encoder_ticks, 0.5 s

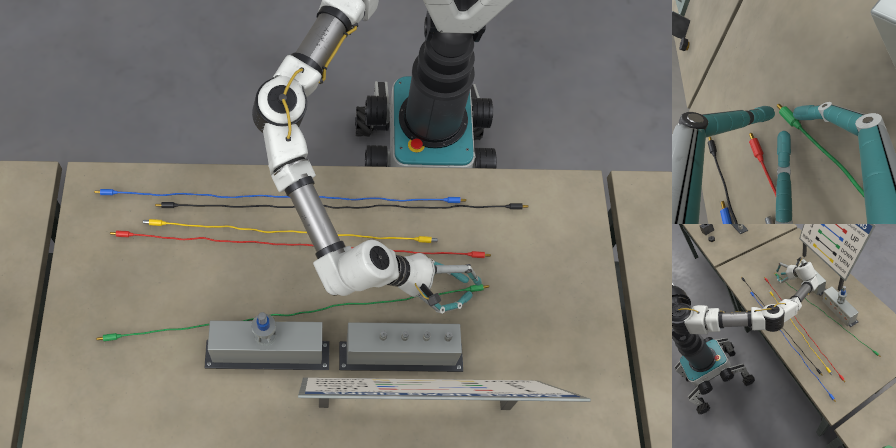R joints 94 34 -102 62 -34 66 -91, 683 0 35, -13 76 -63, 11 -62 -77, 24, tips 0 -19 200, 16 9 199, -16 9 199. Torso joints 219. Base. Camera 1345 -297 1703, -43 1 -90, -2 100 2
3118,2439,892,2756,1658,2799,1012,24,0,-19,200,16,9,199,-16,9,199,219,0,0,2048

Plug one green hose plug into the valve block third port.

3109,2435,891,2753,1656,2795,1009,24,0,-19,200,16,9,199,-16,9,199,219,0,0,2048
